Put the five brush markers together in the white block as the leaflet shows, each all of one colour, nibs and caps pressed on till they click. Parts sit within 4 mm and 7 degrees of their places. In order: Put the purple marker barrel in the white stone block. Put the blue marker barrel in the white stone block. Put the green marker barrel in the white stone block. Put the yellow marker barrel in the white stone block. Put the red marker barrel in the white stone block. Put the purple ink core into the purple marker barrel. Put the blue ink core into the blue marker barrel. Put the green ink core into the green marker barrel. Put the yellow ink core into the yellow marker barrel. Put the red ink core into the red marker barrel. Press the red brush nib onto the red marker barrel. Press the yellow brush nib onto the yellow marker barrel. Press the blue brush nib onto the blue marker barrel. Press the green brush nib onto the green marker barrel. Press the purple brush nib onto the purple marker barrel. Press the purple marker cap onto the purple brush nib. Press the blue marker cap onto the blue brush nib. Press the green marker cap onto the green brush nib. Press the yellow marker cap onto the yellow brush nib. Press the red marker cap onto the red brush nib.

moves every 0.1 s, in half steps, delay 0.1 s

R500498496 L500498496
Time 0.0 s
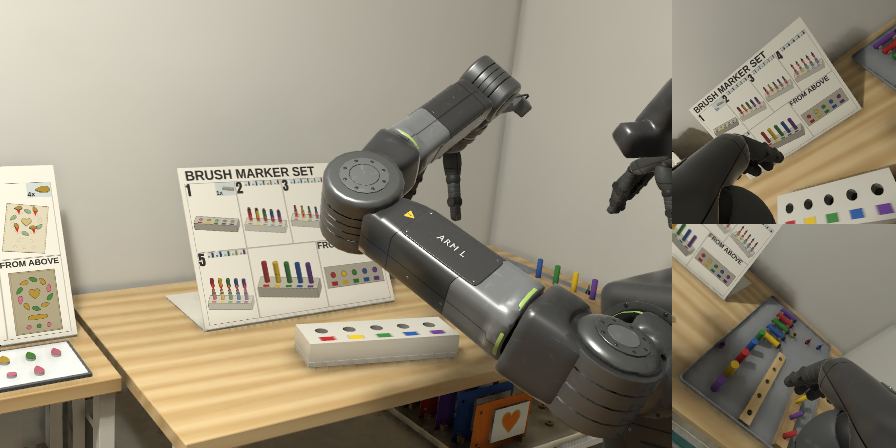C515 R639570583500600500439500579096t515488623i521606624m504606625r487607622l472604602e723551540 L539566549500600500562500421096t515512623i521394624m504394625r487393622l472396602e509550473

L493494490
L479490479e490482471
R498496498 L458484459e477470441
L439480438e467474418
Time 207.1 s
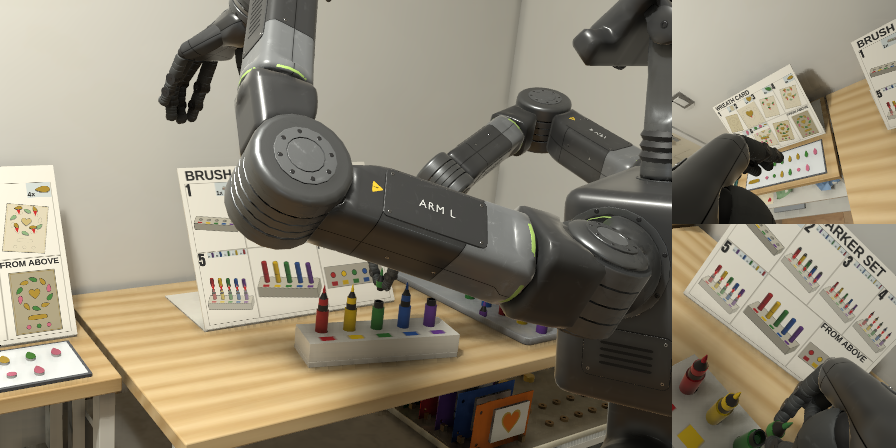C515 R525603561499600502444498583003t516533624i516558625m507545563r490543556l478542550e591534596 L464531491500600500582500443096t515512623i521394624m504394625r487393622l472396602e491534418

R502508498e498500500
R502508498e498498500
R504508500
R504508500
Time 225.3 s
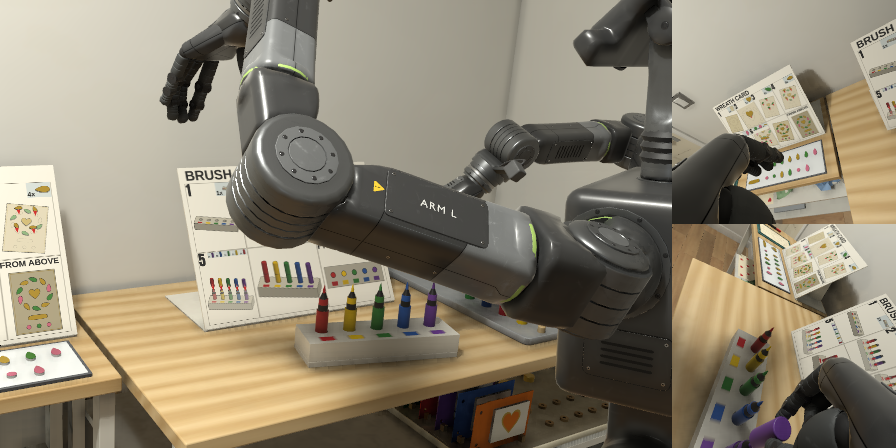C515 R547591568497600500400497493007t515532624i515561625m507545563r490543556l478542551e642542608 L465531491500600500582500443096t515512623i521394624m504394625r487393622l472396602e491535419

hold
hold
R504498500
hold
hold
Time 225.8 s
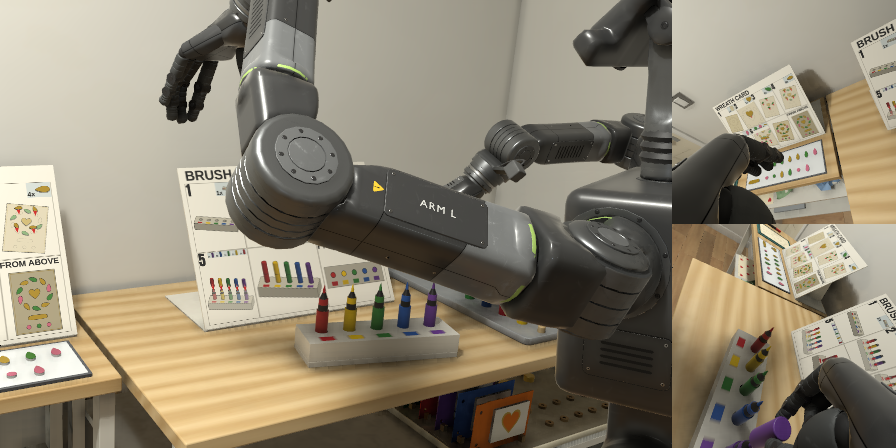C515 R547591568497600500400497493007t515532624i515561625m507545563r490543556l478542551e642542608 L464531491500600500582500443096t515512623i521394624m504394625r487393622l472396602e491535419

R502496498
hold
hold
hold
R504502500
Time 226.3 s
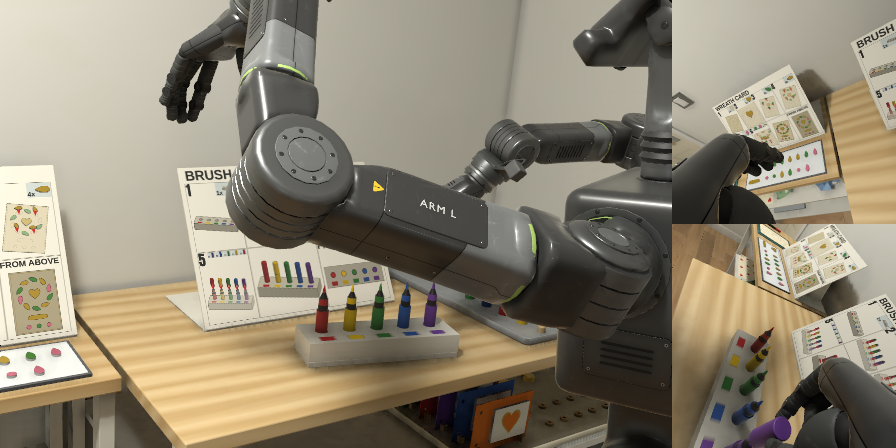C515 R547591568497600500400497493007t515532624i515561625m507545563r490543556l478542551e643542608 L464531491500600500582500443096t515512623i521394624m504394625r487393622l472396602e491535419

R506506502
R508510502
R506510500
R502508498
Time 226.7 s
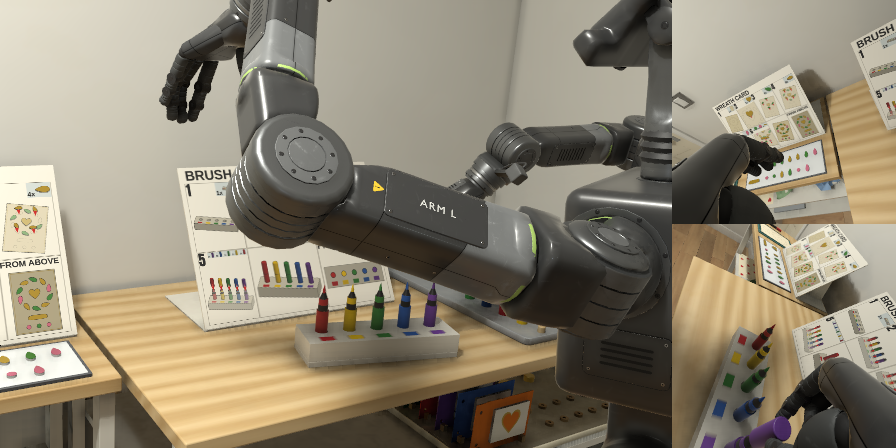C515 R548593569497600500400497493007t515532624i515561625m507545563r490543556l478542551e644543608 L464531491500600500582500443096t515512623i521394624m504394625r487393622l472396602e491535419

R500508498
R502510500
R502510500
R502508498
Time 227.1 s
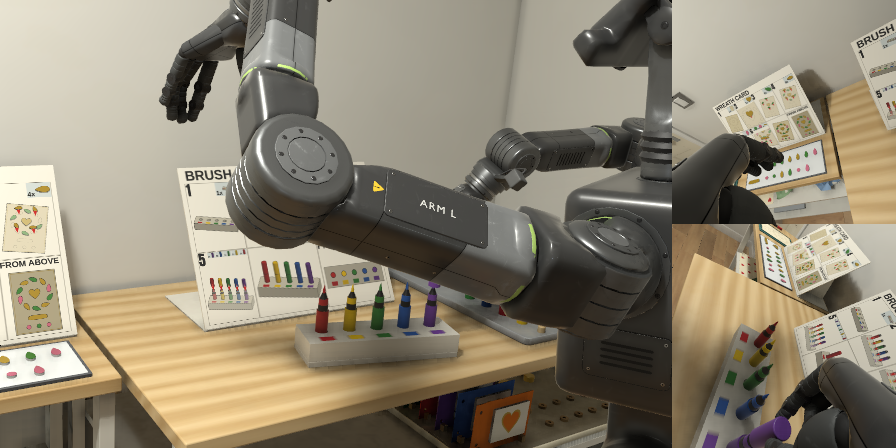C515 R548595569497600500400497493007t515532624i515561625m507545563r490543556l478542551e644543608 L464531491500600500582500443096t515512623i521394624m504394625r487393622l472396602e491535419

R502508498
R502508498
R502508500
R502510500
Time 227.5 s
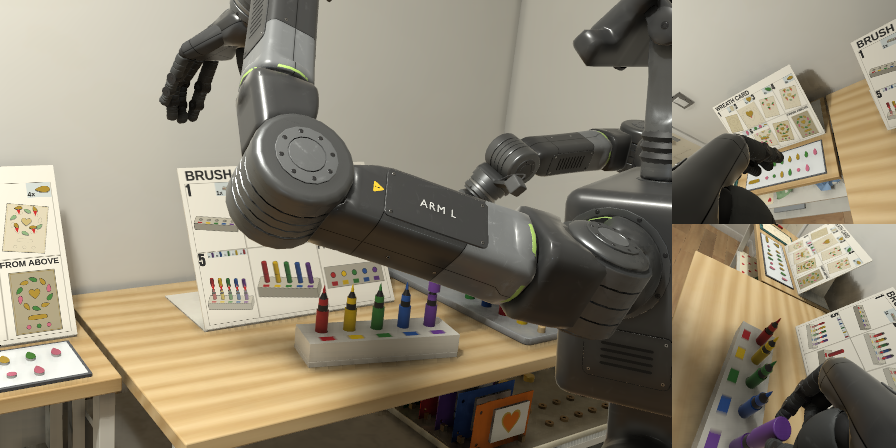C515 R548597569497600500400497493007t515532624i515561625m507545563r490543556l478542551e644544608 L464531491500600500582500443096t515512623i521394624m504394625r487393622l472396602e491535419

R502510500
R500508498
R502510498
R502512498
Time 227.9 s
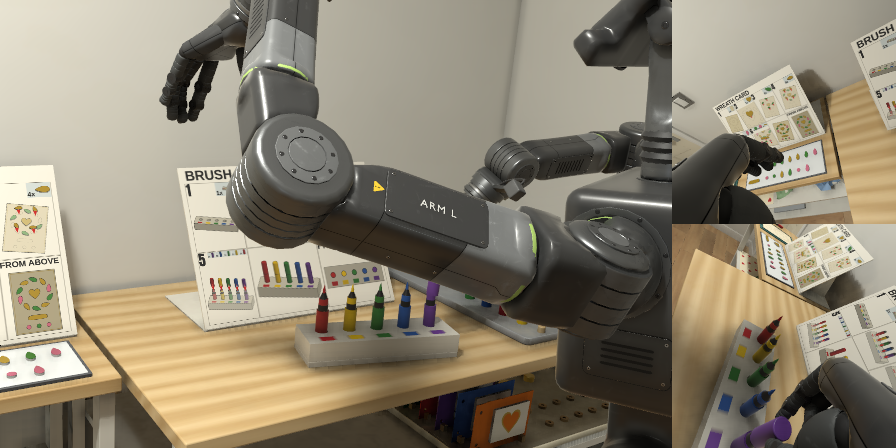C515 R548599569496600500400496493007t515531624i515561625m507545563r490543556l478542551e643545608 L464531491500600500582500443096t515512623i521394624m504394625r487393622l472396602e491535419

R502516500
R502518500
R502520500
R502510498
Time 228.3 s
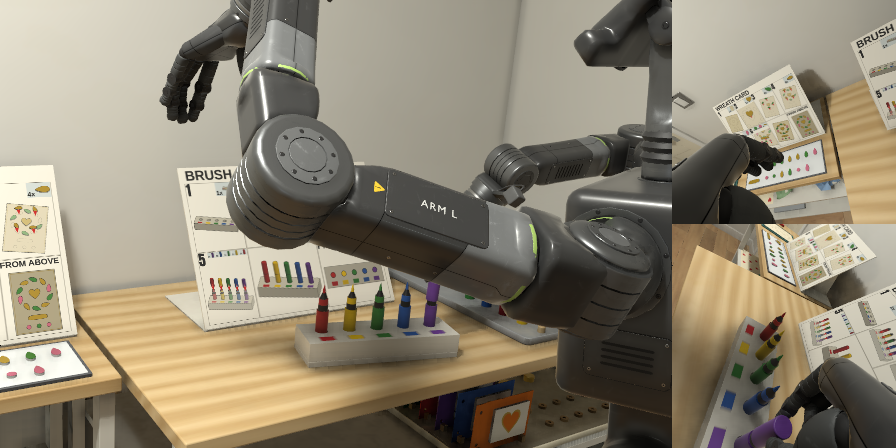C515 R548602569497600500400497493004t515533624i516559625m507545563r490543556l478542551e643546609 L464531491500600500582500443096t515512623i521394624m504394625r487393622l472396602e491535419

R502508498t503518494
R502508498
R502508498
R502510500
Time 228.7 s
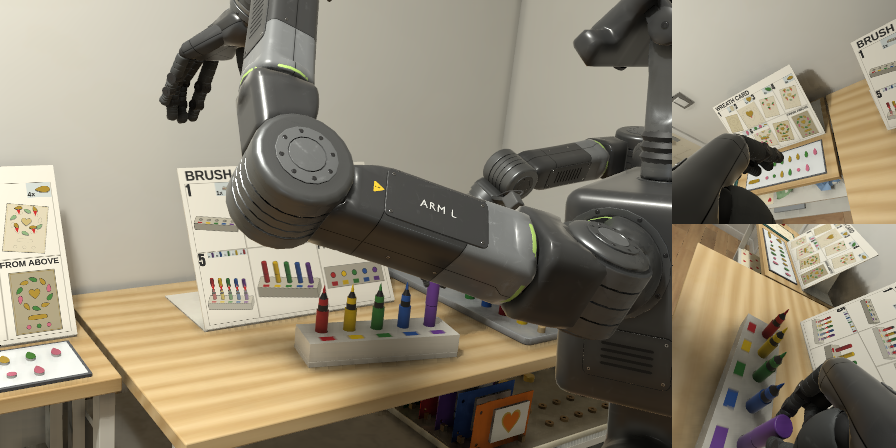C515 R548604569496600500400496493004t515533624i516559625m507545563r490543556l478542551e643547609 L464531491500600500582500443096t515512623i521394624m504394625r487393622l472396602e491535419

R502512500
R502512500
R502510500
R502508498
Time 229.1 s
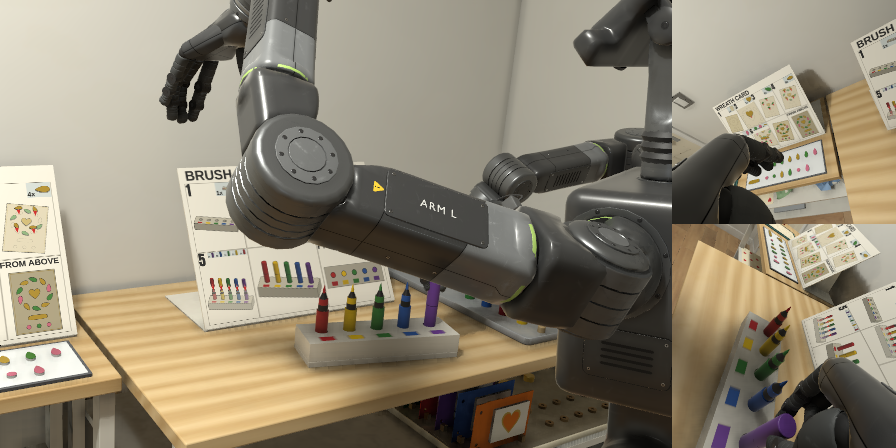C515 R548606569497600500400497493002t515535623i516558625m507545563r490543556l478542551e643548609 L464531491500600500582500443096t515512623i521394624m504394625r487393622l472396602e491535419

R502508498
R502508498
Re498494500
hold
